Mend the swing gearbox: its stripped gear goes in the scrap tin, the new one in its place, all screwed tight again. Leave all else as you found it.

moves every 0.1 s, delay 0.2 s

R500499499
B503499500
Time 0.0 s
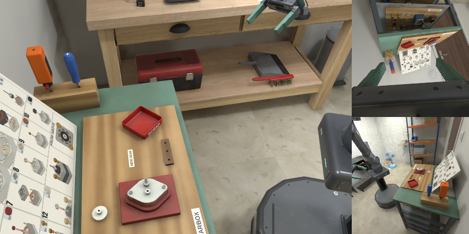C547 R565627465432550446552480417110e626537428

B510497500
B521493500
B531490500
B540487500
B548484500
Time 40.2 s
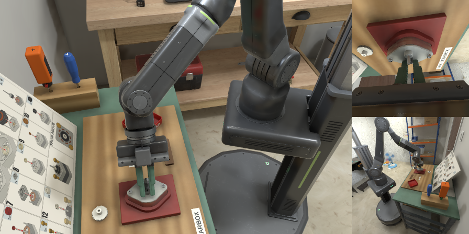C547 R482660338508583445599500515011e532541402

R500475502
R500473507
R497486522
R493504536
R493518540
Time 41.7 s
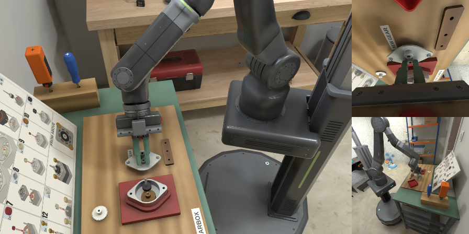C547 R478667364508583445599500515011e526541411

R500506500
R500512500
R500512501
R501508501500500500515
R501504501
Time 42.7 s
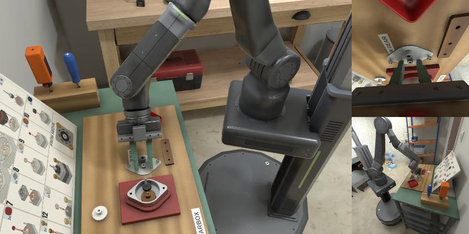C547 R477672364508583445599500516026e522544410

hold
R502489499
R502478496
R504470485
R506467474500501500500
R508466467
R508470467
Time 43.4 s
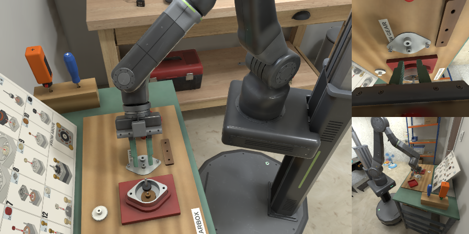C547 R478664361508583445599500515026e528540411

R506483474
R504496482
R502500491
R501500498
hold
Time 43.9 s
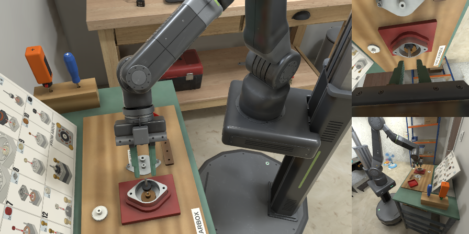C547 R481652345508583445599500514026e537538409

hold
R500506502
R499512502
R500513501
R501512501
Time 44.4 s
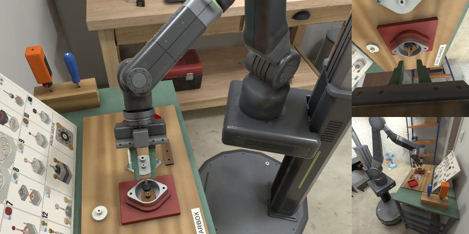C547 R482653345508583445599500515026e536538408

R501510501
R500507501
hold
R501500501
R501499501500501500474
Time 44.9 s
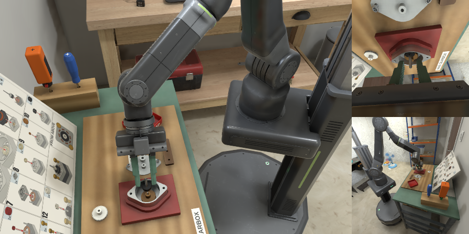C547 R481660345508583445599500515026e532540405

hold
hold
hold
hold
hold
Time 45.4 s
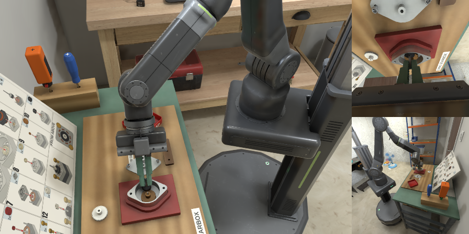C547 R481660345507583445599500514005e532540405

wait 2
R501492501
R501484502
R500480505
R499480510
R495489525
R493501541
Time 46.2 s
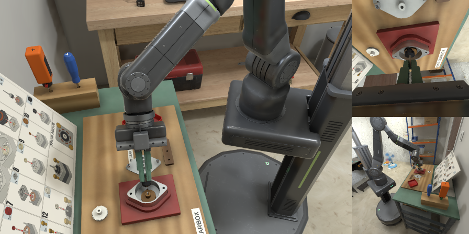C547 R481655346507583445599500514005e535538408

R492508546
R493511543
R495513531
R497512520
R499507510
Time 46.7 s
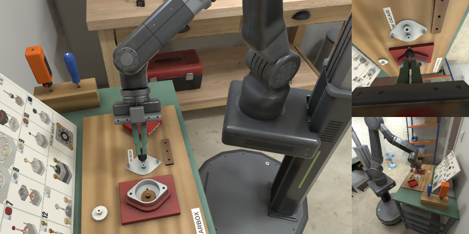C547 R477655365507583445599500514005e534537416

hold
R501500501
hold
hold
R500501500
R500503500
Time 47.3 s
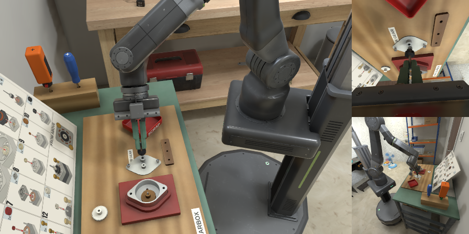C547 R476658371507583445599500514005e531538417

R501505500
R501505501
R501504501
R500504501
R500504501
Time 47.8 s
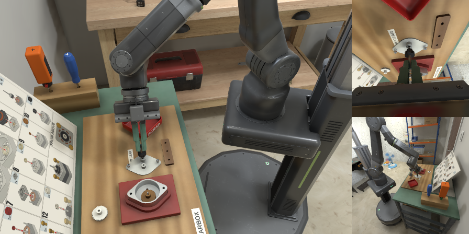C547 R476661370508583445599500514005e529539416

R501504500499500500516
R501503500
hold
hold
hold
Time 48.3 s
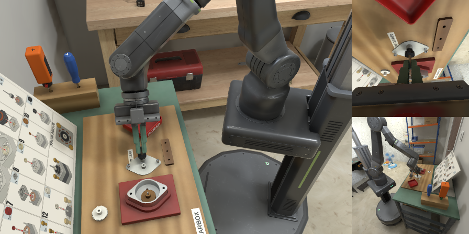C547 R476663370508583444599500514005e528540416

R501499501
hold
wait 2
R501490500
R501482498
R504480486
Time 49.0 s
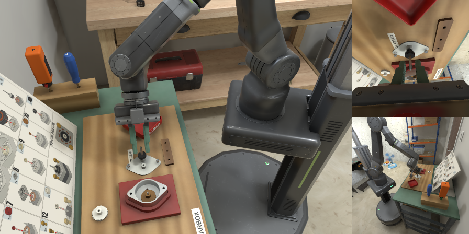C547 R476663370508583444599500514021e527540416

R507482471
R509488459499499499500
R510495455
R510499456499500500500
R509500460
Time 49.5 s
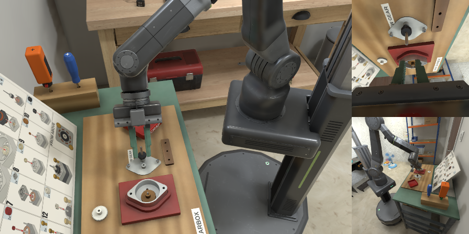C547 R479654359508582444599500514021e534537414

R506504471499500500500
R504507483
R502506493499500500500
hold
hold
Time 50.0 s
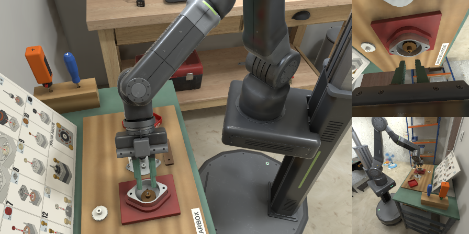C547 R482656340509582443599500514021e534540405

hold
R500505501
R500511501
R500513501
R501512501
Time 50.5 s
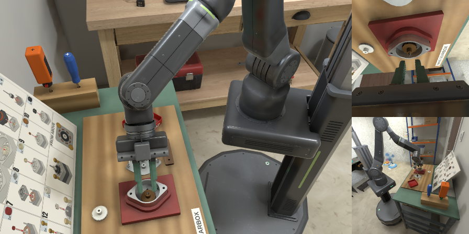C547 R482659339509582443599500515021e533540404

R501509501
R500506501
R500503501
hold
hold
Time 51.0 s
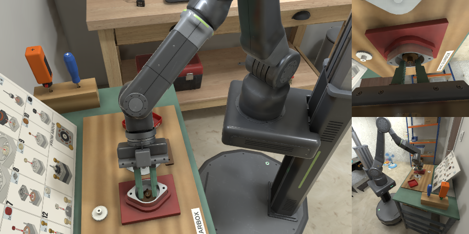C547 R482664339509582443599500515021e529543401

R501499501500500500480
hold
hold
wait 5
R501492501
R501483501
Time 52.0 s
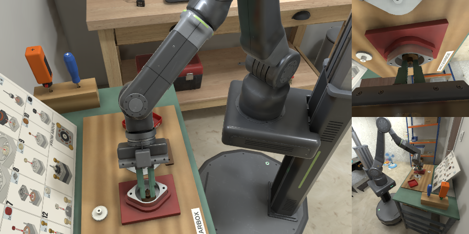C547 R482664339509582443599500515011e529543401

R500478501500501500500
R500476503500503500500
R499472513500508500500
R497470524499512500500
R495482538499514501500
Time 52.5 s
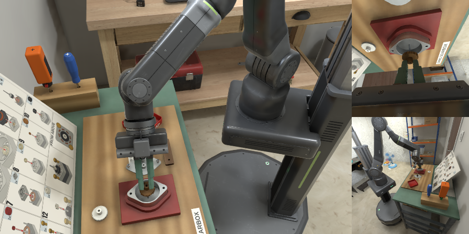C547 R482654340507582443599500511011e534539405

R493498549500515500500
R492506553500514500500
R493508553500513500500
R494508554501513500500
R493509554501513500500
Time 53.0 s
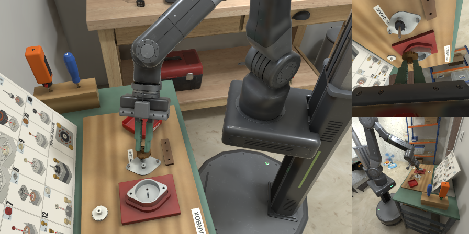C547 R478649364491581442599500484011e544534419

R493509553500513500500
R493509552500513500500
R494511547501512500500
R495515540501509500500
R497518526501505500500
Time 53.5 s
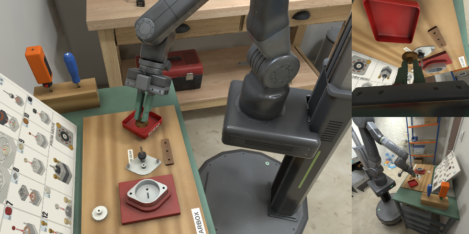C547 R474654393477581446592499460011e545532428

R499519513500502500500
R500512504500501501500
hold
hold
hold
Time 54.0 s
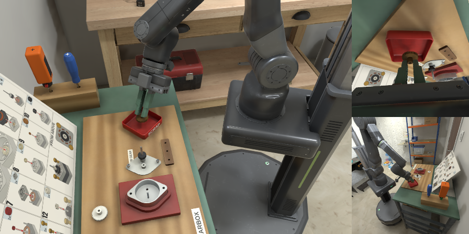C547 R473662403472581448588500453011e538534430

hold
hold
R499508500
R498516500
R498516500
R500511500500500500515
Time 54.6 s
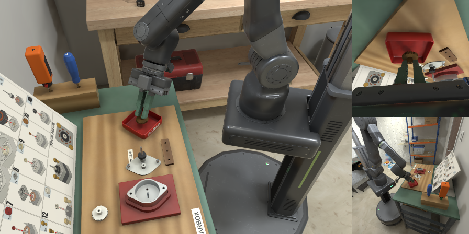C547 R472665403472581448588500453011e536535430

R501505501
R501501501
hold
hold
hold
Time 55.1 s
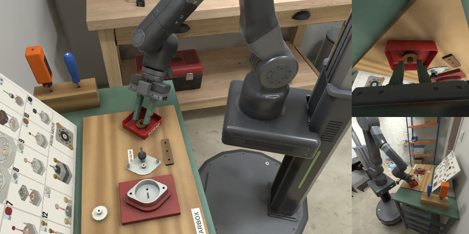C547 R472669403473581448589500454026e530537430

R500489498500499500500
R499480493500498500500
R495482476500495500500
R490489459500493500500
R487494451500492500500
R486497449500491500500
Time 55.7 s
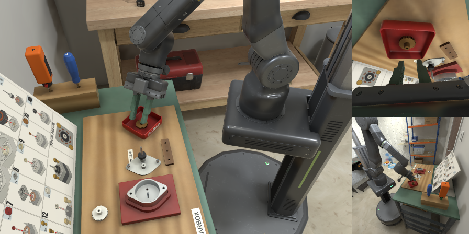C547 R470663396476581447591500459026e535535428

R486498449500491500500
R487498449500492500500
R487497450499492500500
R487497450499492500500
R487497450500491500500
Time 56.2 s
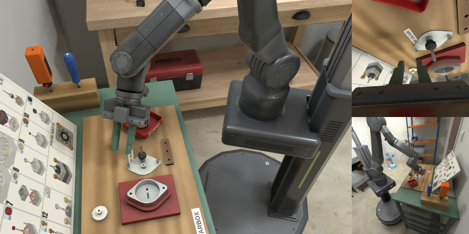C547 R463661367485582444596500474026e529539416

R487498450500491500500
R488499452499492500500
R489500457499493500500
R492503468499496501500
R495507480499498501500
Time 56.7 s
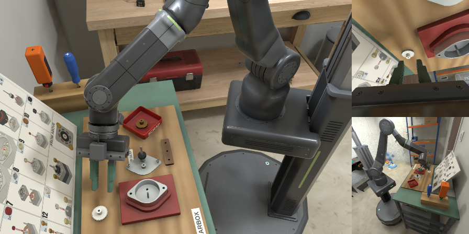C547 R455661339495582443599499490026e521547402

R498505491
R500501498500499500500
hold
hold
R501505502
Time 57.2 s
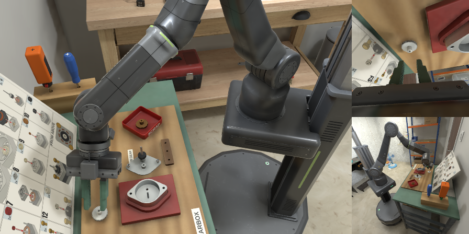C547 R453663331497582442600500494026e517551396

R501510503
R501512503
R502512502
R502509501
R501506501
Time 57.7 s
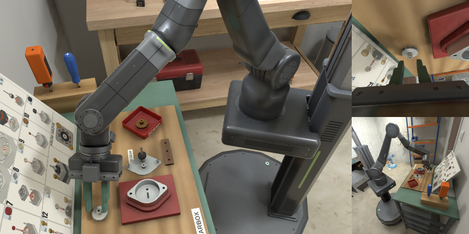C547 R453668332497581442600500494026e515553395

hold
R501500501
R501499500500500500474
hold
hold
R501499501
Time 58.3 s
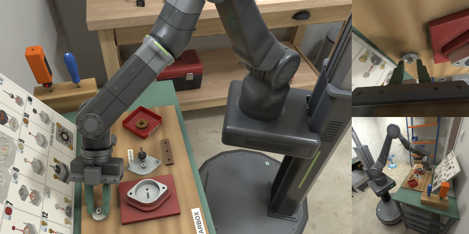C547 R453670332497581442600500494026e514554394

hold
hold
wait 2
R502489501
R504478502500498500500
R512469504500495500500
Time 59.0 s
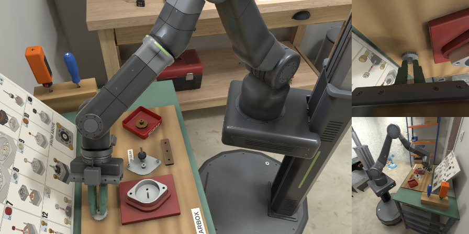C547 R453670332497582442600500494011e514554394

R522466506500493500500
R535474509500492501500
R544485511499491500500
R546492512499492500500
R542497511500493500500
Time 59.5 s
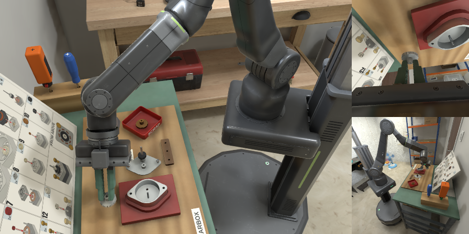C547 R463656334502582442600500503011e524545400

R532503508500495500500
R520507506
R510505503500499499500
R503501502
hold
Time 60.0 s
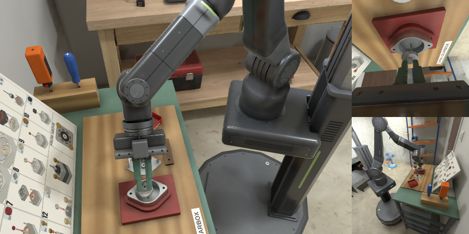C547 R482656339508581442599501514011e534540405

R500499501
hold
R500501500
R500503500
R500504501
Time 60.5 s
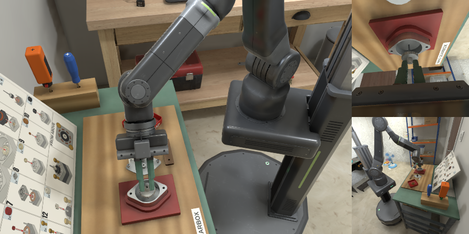C547 R482656339508581442599500514011e534540405

R501505501
R501505501
R501505501
R501504501
R500504501
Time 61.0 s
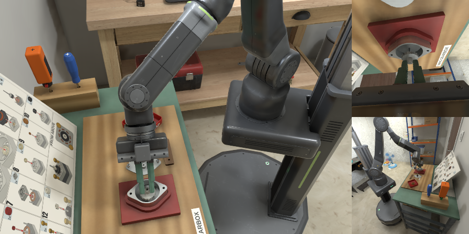C547 R482659339508581442599500514011e532541404

R500504501
R501505501
R501505501
R500504500
R500504500
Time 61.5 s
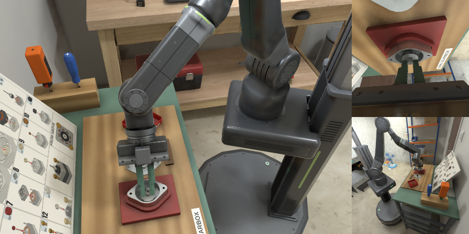C547 R482662339508581442599500514011e530542402

R501504501500500500510
R501502501500500500508
hold
hold
hold
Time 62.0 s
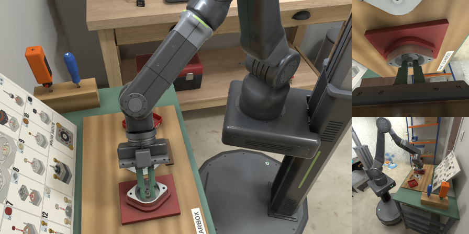C547 R482664339509581442599500514011e529543401

hold
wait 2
R500491501
R500483504500500501507
R498480516
R495481530501500500500
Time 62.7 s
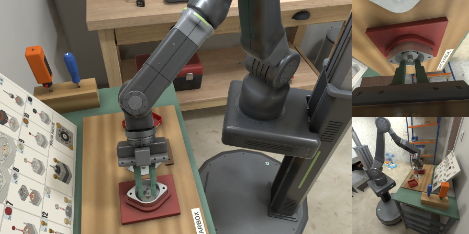C547 R482662339508581442599500514019e530542402

R493485541
R492490546502500500500
R492494545
R493497541
R495502531501500500500
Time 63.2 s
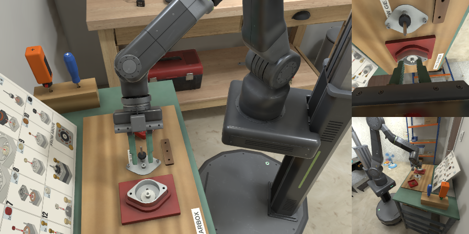C547 R478654359508582444599500514026e535537413

R497506519
R499505509
hold
R501500501
hold
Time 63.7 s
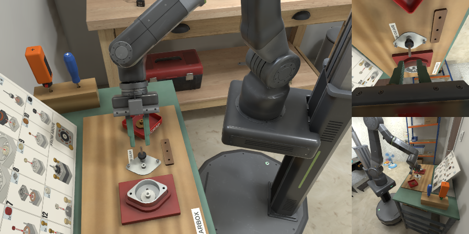C547 R476655370508583444599500514026e533537418

R501501500
R501505500
R501510500
R501513500
R501513500
R501510500
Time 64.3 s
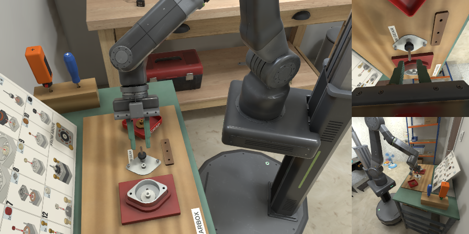C547 R476659370508583445599500514026e531538417

R500506501
R500503501
hold
hold
R501499501500500501474
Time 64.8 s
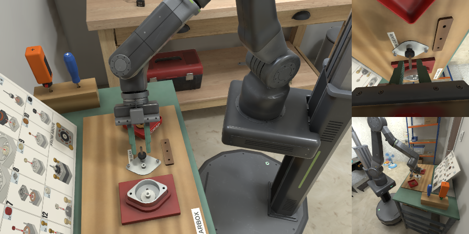C547 R476663370508583445599500514026e527540415

hold
R501499501500500500500
hold
hold
hold
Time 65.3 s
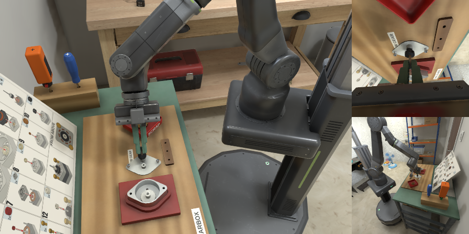C547 R476663370507583445599500514005e528540415

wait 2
R501492500
R501485499
R503482492
R504481482
R507482470
R508484462
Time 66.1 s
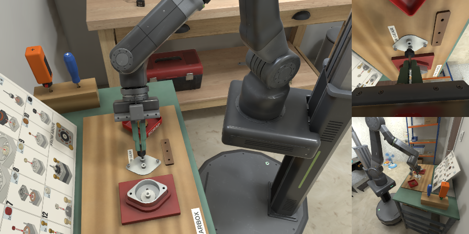C547 R476658369507583445599501514005e532538416

R509488460
R508492464
R506498474
R504504485
R501504493
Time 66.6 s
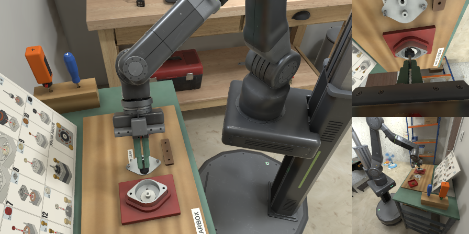C547 R480650349507583445599500514005e537537411

hold
hold
hold
R501500502
R501502502
R501504502
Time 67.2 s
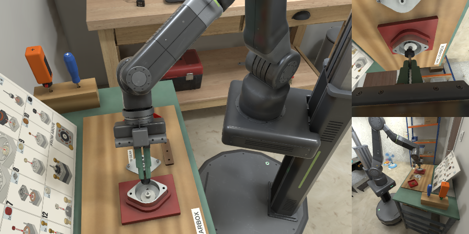C547 R481652345507583445599500514005e537538409

R501505502
R500505501
R500504501
R501504501
R501505501
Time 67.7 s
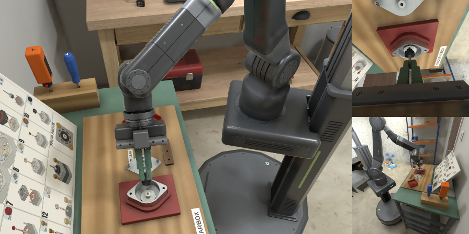C547 R481654345508583445599500514005e535538408

R501505501
R501504501
R501504501500500499500
R501505501
R500505501
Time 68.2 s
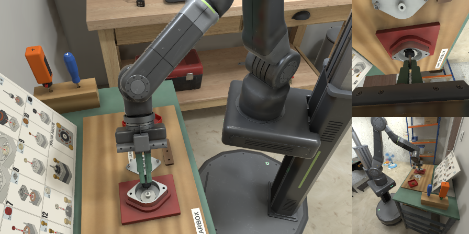C547 R481657345507583445599500514005e534539407

R501505501
R501504501500500500511
hold
hold
hold
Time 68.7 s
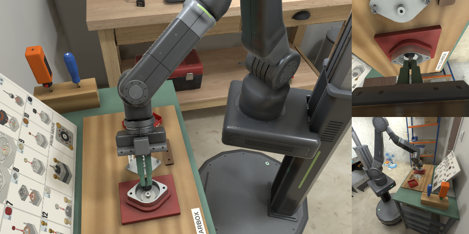C547 R481660345508583445599500514005e532540405

hold
hold
R501490501
R500483504500500501511
R498488517
R495498530
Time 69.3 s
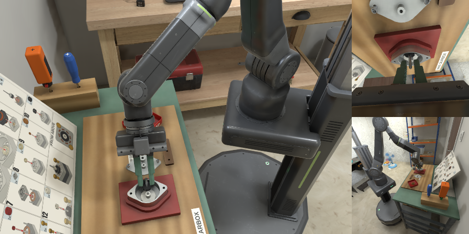C547 R481659345508583445599499514016e533540406

R492509536
R493517536500499500500
R495519528
R497515517
R500508508
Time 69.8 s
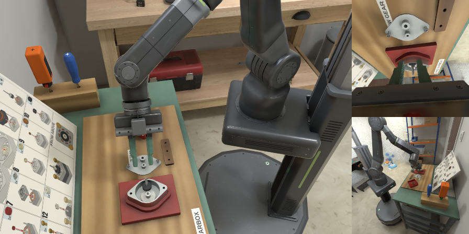C547 R478660360508583445599500515027e531539412

R501502503
hold
hold
R501505500
R501512500
